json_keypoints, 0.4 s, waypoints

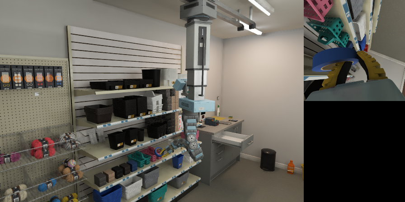R 427 181 155, 14 79 -59, -68 -35 -64, 14. Base. Camera -1544 894 1051, 95 -29 -13, -30 -96 -1
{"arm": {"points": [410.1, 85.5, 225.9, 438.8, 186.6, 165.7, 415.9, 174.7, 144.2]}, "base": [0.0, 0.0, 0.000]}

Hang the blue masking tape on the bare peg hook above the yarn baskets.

{"arm": {"points": [409.4, 85.9, 226.1, 434.8, 185.0, 162.3, 418.5, 176.7, 147.2]}, "base": [-53.1, 97.8, 0.130]}
